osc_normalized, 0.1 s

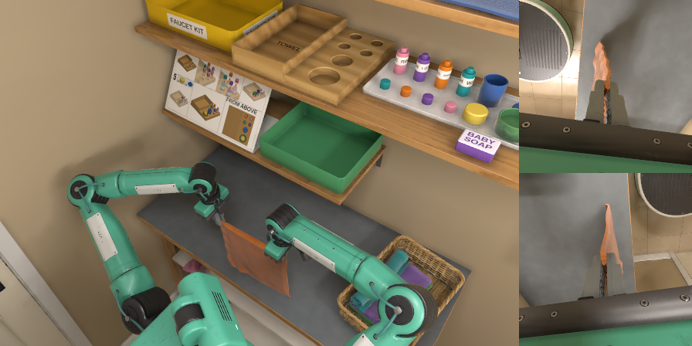R 426 36 260, 9 8 -99, -100 0 -9, 5. L 421 279 258, 11 -9 -99, 99 0 11, 5. Base. Camera -167 -389 1362, 54 45 -71, 61 -79 -4

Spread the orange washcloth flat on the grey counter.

[0.000, 0.000, 0.000, 0.000, 0.000, 0.000, 1.00, 0.000, 0.000, 0.000, 0.000, 0.000, 0.000, 1.00, 0.000, 0.000, 0.000]
